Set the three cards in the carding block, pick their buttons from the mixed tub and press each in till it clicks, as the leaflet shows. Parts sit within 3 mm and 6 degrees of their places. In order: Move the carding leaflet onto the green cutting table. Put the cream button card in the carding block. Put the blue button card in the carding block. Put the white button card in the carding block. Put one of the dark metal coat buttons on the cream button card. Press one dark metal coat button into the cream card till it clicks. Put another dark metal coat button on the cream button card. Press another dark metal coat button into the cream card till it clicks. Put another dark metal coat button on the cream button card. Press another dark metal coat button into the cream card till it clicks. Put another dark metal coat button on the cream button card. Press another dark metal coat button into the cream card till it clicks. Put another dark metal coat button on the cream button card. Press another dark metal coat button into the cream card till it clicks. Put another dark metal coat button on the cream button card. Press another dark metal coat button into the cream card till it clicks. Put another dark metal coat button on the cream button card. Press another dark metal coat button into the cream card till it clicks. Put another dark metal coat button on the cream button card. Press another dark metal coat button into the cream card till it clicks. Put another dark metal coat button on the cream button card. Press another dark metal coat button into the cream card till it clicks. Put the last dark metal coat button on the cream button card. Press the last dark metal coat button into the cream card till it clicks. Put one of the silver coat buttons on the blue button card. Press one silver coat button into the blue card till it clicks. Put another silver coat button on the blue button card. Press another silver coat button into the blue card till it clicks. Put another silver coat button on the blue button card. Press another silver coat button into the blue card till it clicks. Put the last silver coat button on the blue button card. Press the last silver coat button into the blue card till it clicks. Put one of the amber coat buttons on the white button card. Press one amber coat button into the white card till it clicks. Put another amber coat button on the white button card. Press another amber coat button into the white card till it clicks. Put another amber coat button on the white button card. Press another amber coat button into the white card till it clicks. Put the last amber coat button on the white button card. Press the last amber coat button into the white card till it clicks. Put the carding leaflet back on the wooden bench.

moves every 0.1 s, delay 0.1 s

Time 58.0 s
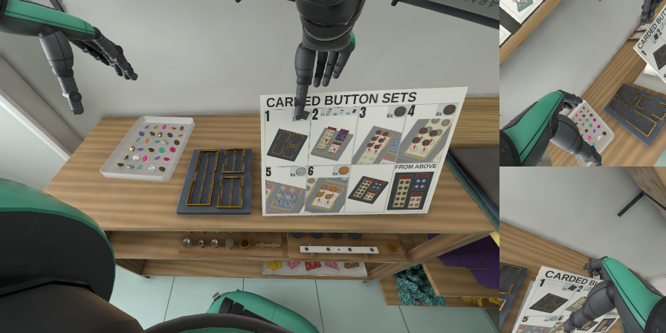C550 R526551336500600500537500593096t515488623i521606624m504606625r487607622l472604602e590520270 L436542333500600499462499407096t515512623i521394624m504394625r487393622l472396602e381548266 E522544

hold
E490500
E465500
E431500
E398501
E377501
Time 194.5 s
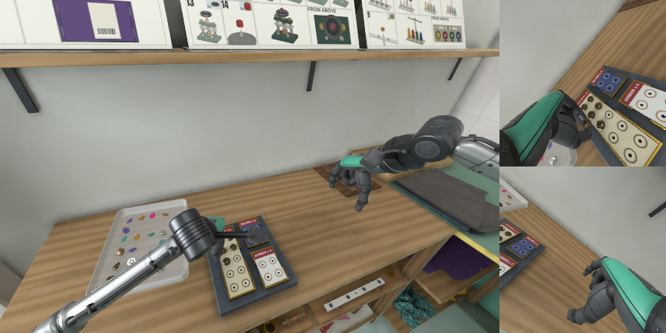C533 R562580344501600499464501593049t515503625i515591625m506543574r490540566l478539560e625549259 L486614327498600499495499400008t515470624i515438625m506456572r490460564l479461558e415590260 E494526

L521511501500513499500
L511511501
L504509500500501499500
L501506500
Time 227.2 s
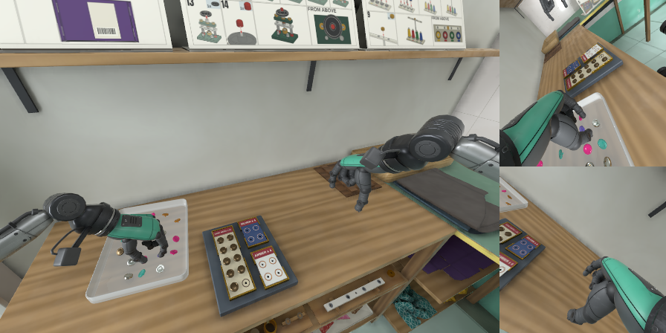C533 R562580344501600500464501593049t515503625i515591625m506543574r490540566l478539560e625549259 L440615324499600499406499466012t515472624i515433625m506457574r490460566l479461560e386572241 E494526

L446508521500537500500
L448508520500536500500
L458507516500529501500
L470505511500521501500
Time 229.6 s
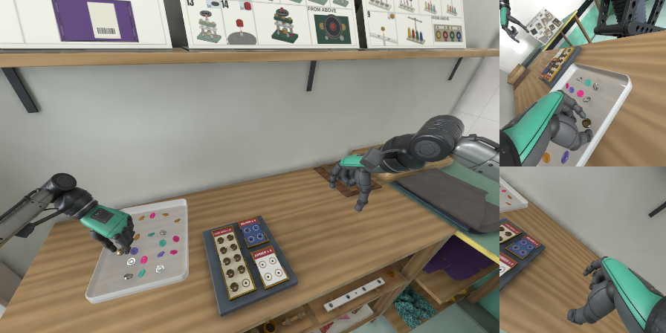C533 R562580344501600499464501593049t515503625i515591625m506543574r490540566l478539560e625549259 L412626335499600500401499517013t515473624i515434625m506457574r490460566l479461560e397571262 E494526

Li500505500
Lt500499499i500504499
Lt500499500m500500499r500500499l500500499
Li500503499r500500498
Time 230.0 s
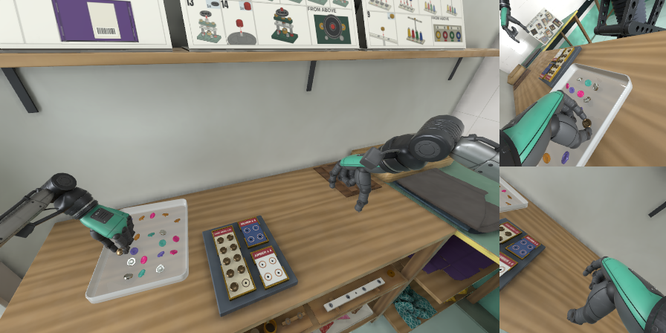C533 R562580344501600499464501593049t515503625i515591625m506543574r490540566l478539560e625549259 L412626335499600500401499517008t515470624i515437625m506457574r490460566l479461560e397571262 E494526

Lt500498500m500500498
Ll500500499
hold
hold
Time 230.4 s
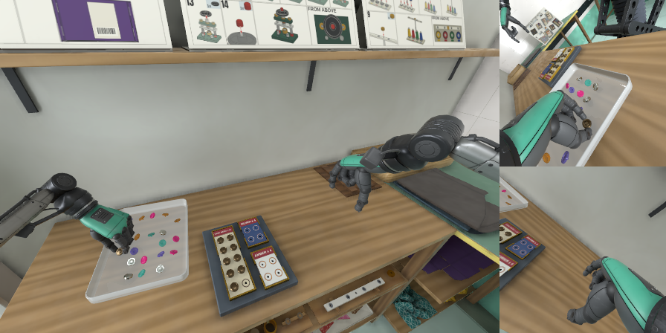C533 R562580344501600499464501593049t515503625i515591625m506543574r490540566l478539560e625549259 L412626335499600500401499517008t515470624i515438625m507457572r490460564l478461558e397571262 E494526

L500495500
L501489500
L505481499500497500500
L512477497500493500500
L527480493500485500500
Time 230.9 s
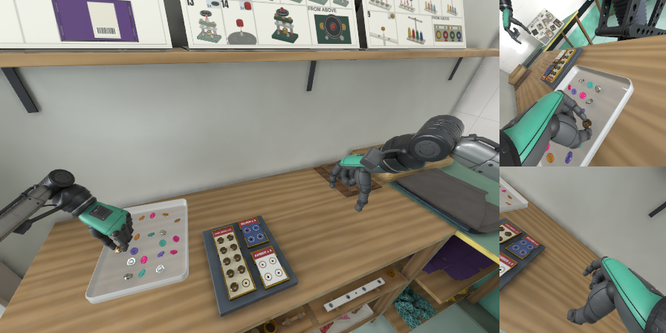C533 R562580344501600499464501593049t515503625i515591625m506543574r490540566l478539560e625549258 L413622335499600500401499516008t515470624i515438625m507457572r490460564l478461558e396570261 E494526

L543486488500477500500e484506471
L556491484500471500500e484506467
L562492483500468499500e486504469
L565493483500467499500
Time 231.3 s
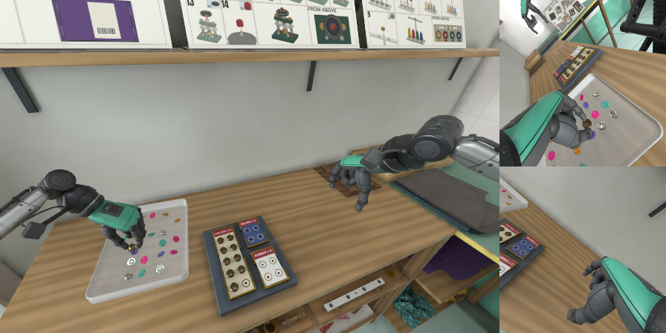C533 R562580344501600499464501593049t515503625i515591625m506543574r490540566l478539560e625549259 L428616331498600499401498487008t515470624i515438625m507457572r490460564l478461558e390572250 E494526

L565495483500467499500
L565496484501468499500
L565499483501469499500
L565501483501470499500
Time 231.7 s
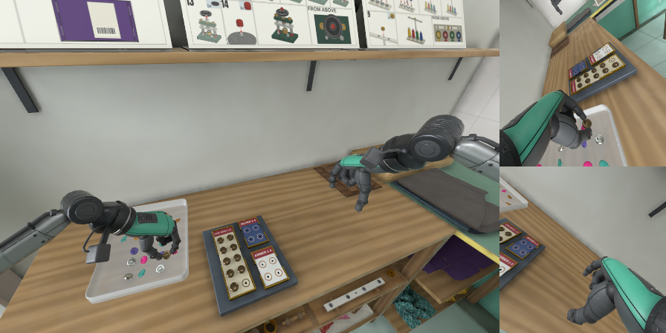C533 R562580344501600499464501593049t515503625i515591625m506543574r490540566l478539560e625549259 L454613324498600499417498444008t515470624i515438625m507457572r490460564l478461558e388574244 E494526

L565502483500471499500
L565502484500471499500
L563503485500472500500
L557504486501475500500
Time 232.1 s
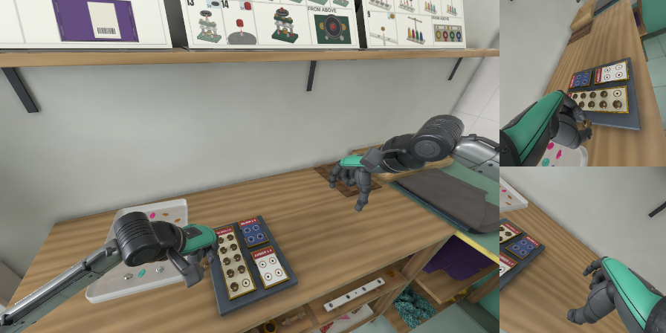C533 R562580344501600499464501593049t515503625i515591625m506543574r490540566l478539560e625549259 L481614317500600499446499416008t515470624i515438625m507457572r490460564l478461558e400586249 E494526

L548506487501479501500
L532510491500487501500
L517512496500494500500
L506510499500498500500
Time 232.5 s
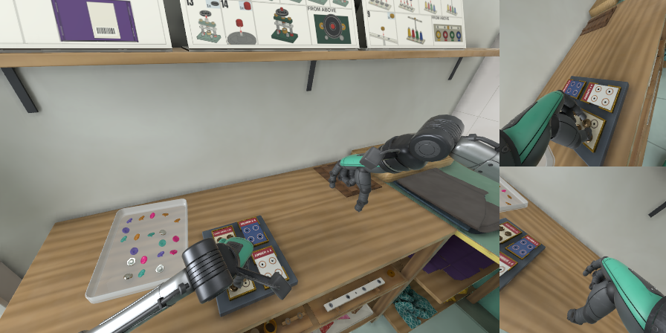C533 R562580344501600499464501593049t515503625i515591625m506543574r490540566l478539560e624549259 L501616312499600500472499404008t515470624i515438625m507457572r490460564l478461558e420596256 E494526

L501507499
hold
hold
hold
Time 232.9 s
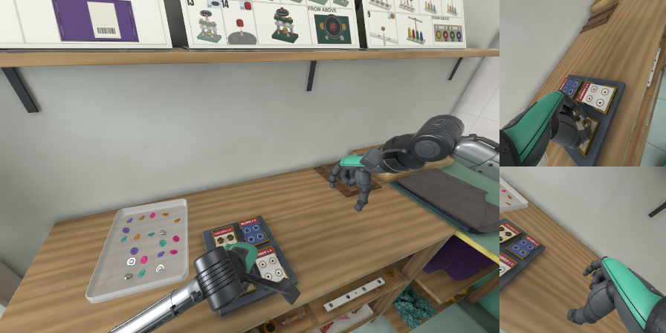C533 R562580344501600499464501593049t515503625i515591625m506543574r490540566l478539560e625549259 L502619312499600500474500403007t515470624i515438625m507457572r490460564l478461558e421597255 E494526

Lt500499500i500501500
L500500500t501500500i500501500
Lt500501500i500499500
Lt500502500i500498500
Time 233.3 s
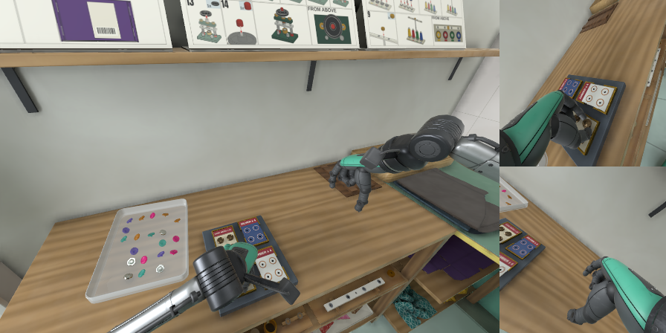C533 R562580344501600499464501593049t515503625i515591625m506543574r490540566l478539560e625549259 L502619312499600500474499403008t515470624i515438625m507457572r490460564l478461558e421597255 E494526

Lt500503500i500497500
Lt500504500i500496500
Lt500505500i499496500
Lt500506500i499495500
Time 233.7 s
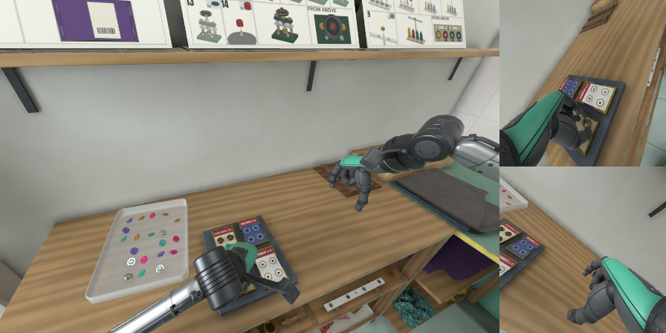C533 R562580344501600499464501593049t515503625i515591625m506543574r490540566l478539560e625549258 L502619312499600500474499403009t515471624i516436625m507457572r490460564l478461558e421597255 E494526

hold
Lt501506501i500496500
Li500496501
Lt501506502i500496501
Lt501504501m500500502r500500502l501500501
Lt501501501i500498501m500500501r500500501
Li500499500
L500498498499500500500r500500499
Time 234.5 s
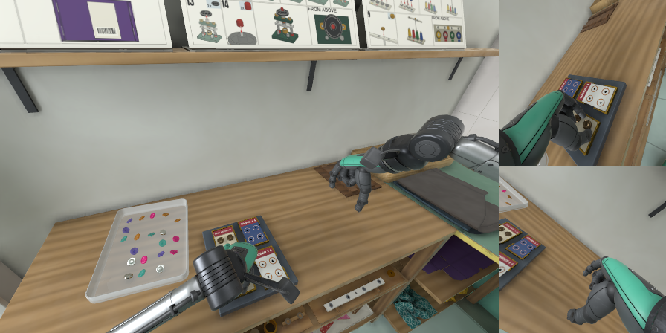C533 R562580344501600499464501593049t515503625i515591625m506543574r490540566l478539560e625549259 L502619312499600500474499403012t515472624i515434625m507457573r490460565l479461559e421597255 E494526

L500493496498500500500t501503500i500498500r499500500
L499490492495500501500t500504500i500497500m500500501r500500501
L496493487491501503500t500503500l500500501
L496498487491501503500t500502500
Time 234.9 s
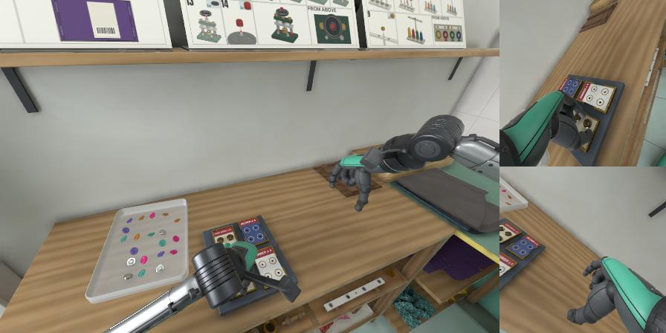C533 R562580344501600499464501593049t515503625i515591625m506543574r490540566l478539560e625549258 L502617310499600496474496403015t515474624i515432625m507457573r490460565l479461559e422596256 E494526

L498503493
L500506498
L500508500
L499507500
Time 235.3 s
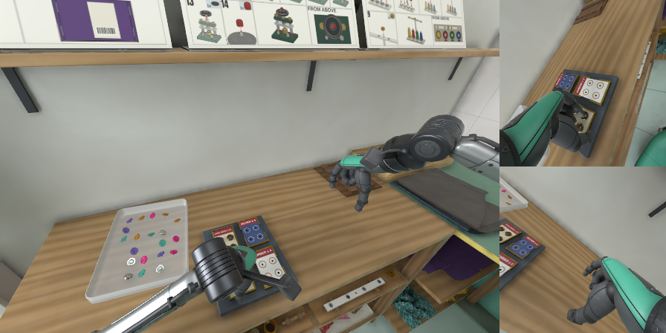C533 R562580344501600499464501593049t515503625i515591625m506543574r490540566l478539560e625549259 L501617306496599489474488404017t515476624i515431625m507457574r490460566l479461560e423597256 E494526

L499507499i500498501
Li499498502
Li499497502
hold
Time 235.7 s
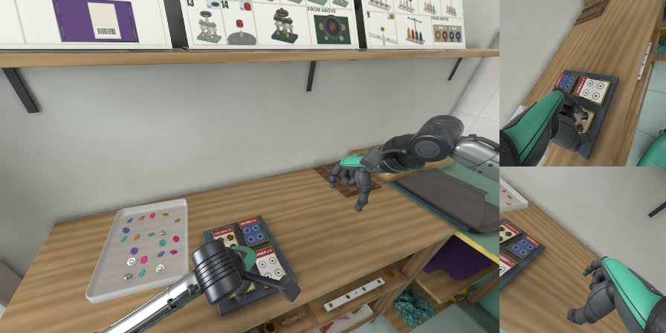C533 R562580344501600499464501593049t515503625i515591625m506543574r490540566l478539560e625549259 L501618307497599490474489404016t515476624i515432625m507457574r490460566l479461560e422597256 E494526

L499504499i500499500
L499498499t500498500i500501500m500500499r500500499l500500499
L493492504499498501500r500500498
L483487512501494500500m500500498l500500498
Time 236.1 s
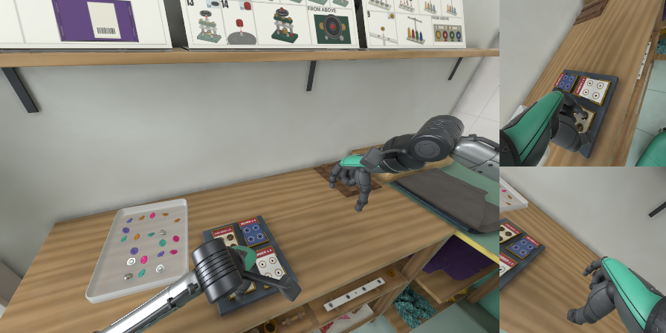C533 R562580344501600499464501593049t515503625i515591625m506543574r490540566l478539560e625549258 L501617306496599489474488404015t515475624i515432625m507457574r490460566l479461559e422597256 E494526

L469488521503490500500t500499500i500501500
L457493529504487500500t500499500m499500502r500500501l500500501
L449498534505485500500i500501500m499500501l500500501
L446500536505484500500t500499500r499500500
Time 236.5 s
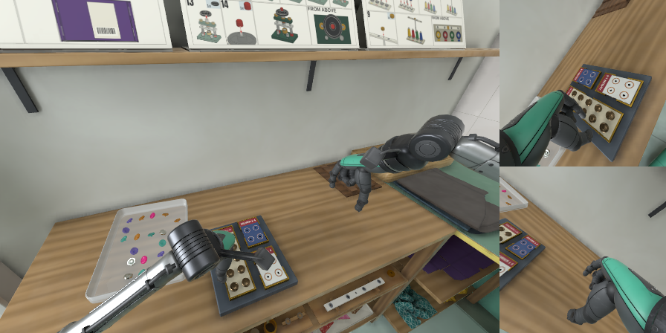C533 R562580344501600500464501593049t515503625i515591625m506543574r490540566l478539560e625549259 L487613316498600493488492401013t515474624i515434625m506457573r490460565l479461559e417595255 E494526

L446501535505484500500i499500500m500500501r500500501
L447501535505484500500
L448503535504484500500r500500501e485491496
L447506535502484500500e488491500
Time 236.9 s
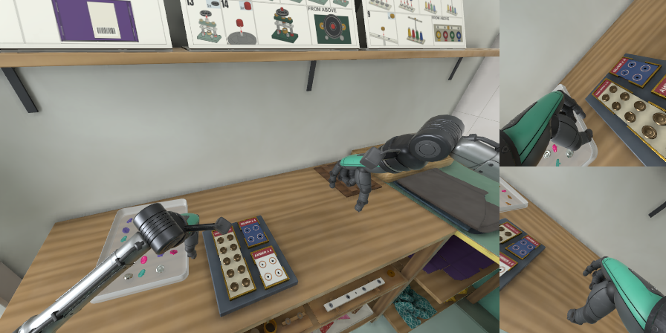C533 R562580344501600499464501593049t515503625i515591625m506543574r490540566l478539560e625549259 L466614331499600499511499401013t515473624i515433625m506457574r490460566l478461559e409592252 E494526

L447508536501484500500e492492503
L448510535500484500500
L454508531500486501500
L465506524501489501500
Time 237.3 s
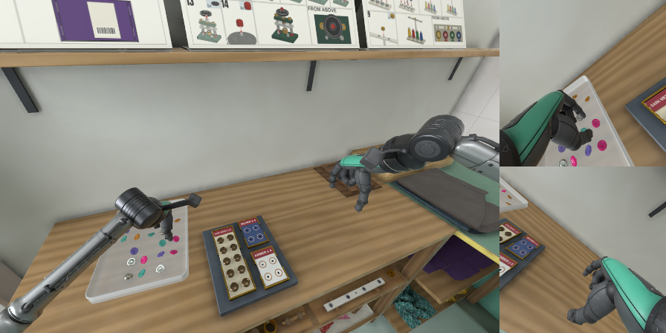C533 R562580344501600499464501593049t515503625i515591625m506543574r490540566l478539560e625549258 L444617346500600499533499406013t515473624i515433625m506457574r490460566l478461559e406588253 E494526

L478504515501493501500
hold
hold
hold
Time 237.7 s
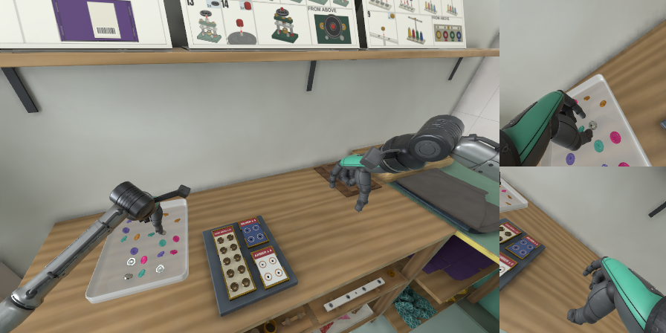C533 R562580344501600499464501593049t515503625i515591625m506543574r490540566l478539560e625549258 L436619351499600499541500409013t515473624i515433625m506457574r490460566l478461559e406587255 E494526

hold
L500500500
L500501500
L500505500
L500509500
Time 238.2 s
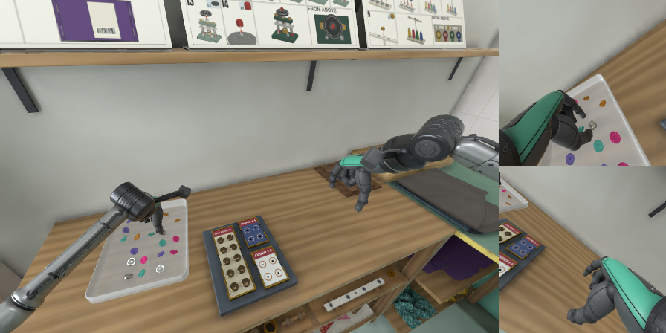C533 R562580344501600499464501593049t515503625i515591625m506543574r490540566l478539560e625549258 L436619351499600499540500409013t515473624i515433625m506457574r490460566l478461559e406587255 E494526

L499512501500500499500
L500512501
L500510500
L500509499
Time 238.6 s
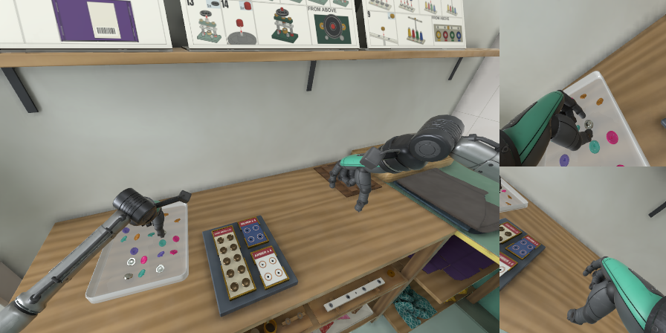C533 R562580344501600499464501593049t515503625i515591625m506543574r490540566l478539560e625549258 L436624351500600499540500408013t515473624i515433625m506457574r490460566l478461559e406588254 E494526

hold
hold
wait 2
Lt500496500i501505500
hold
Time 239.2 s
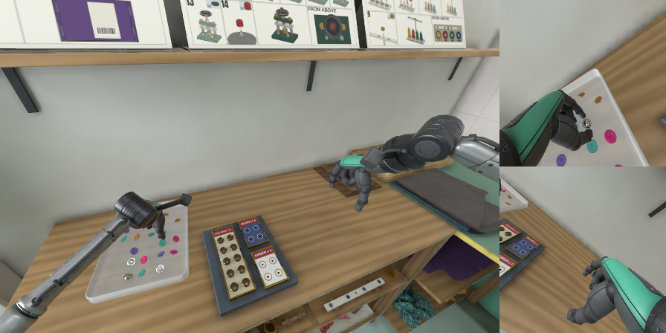C533 R562580344501600499464501593049t515503625i515591625m506543574r490540566l478539560e625549259 L436625351500600500540500409013t515473624i515433625m506457574r490460566l478461559e407589253 E494526

Lt500496500i501505500
Lt500499500i500502500m500499500
Lm500500499r500500499
L500501500t500498499i500503499m500500498r500500498l501500499
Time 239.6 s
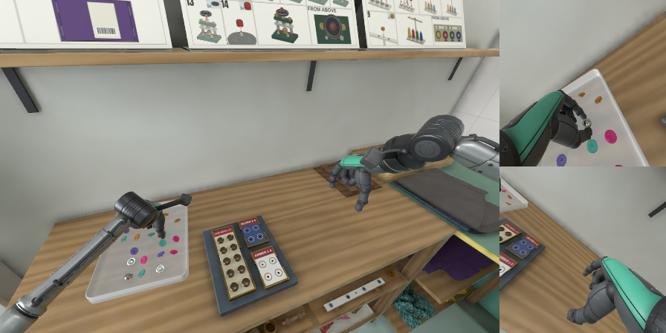C533 R562580344501600499464501593049t515503625i515591625m506543574r490540566l478539560e625549259 L436625351500600500540500409008t516470624i516437626m506457574r490460566l478461559e407589253 E494526

hold
hold
Lm500500499
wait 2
L500495500
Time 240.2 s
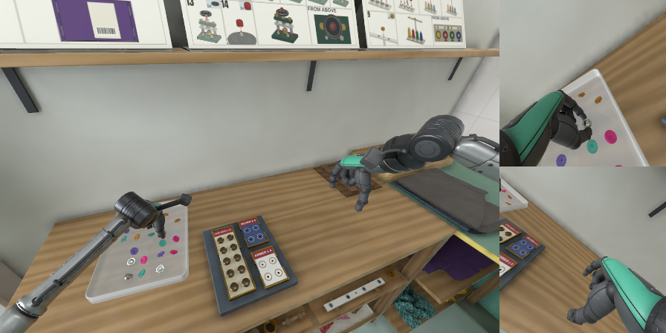C533 R562580344501600499464501593049t515503625i515591625m506543574r490540566l478539560e625549259 L436625351500600500540500409007t516469624i515438625m506457572r490460564l479461558e407589253 E494526

L501489500
L505480500500502500500
L513477499500504500500
L530478500500509500500
